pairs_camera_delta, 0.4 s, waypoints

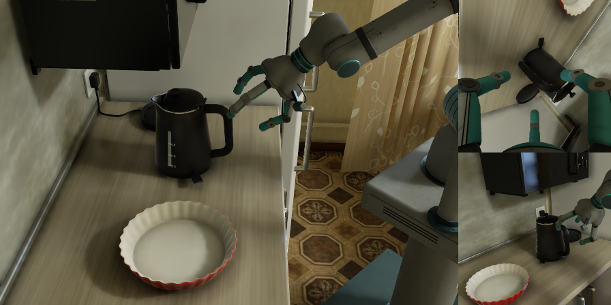R 43 -110 1332, -66 55 51, -73 -61 -30, 114, tips 0 -65 179, 59 34 179, -59 34 179. Camera 864, 1 -82 -58

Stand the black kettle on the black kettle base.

position x=-41 y=+19 z=+23 grip=-24 thumb thumb_x=+0 thumb_y=+12 thumb_z=-1 index index_x=-16 index_y=-9 index_z=-2 middle middle_x=+16 middle_y=-9 middle_z=-2
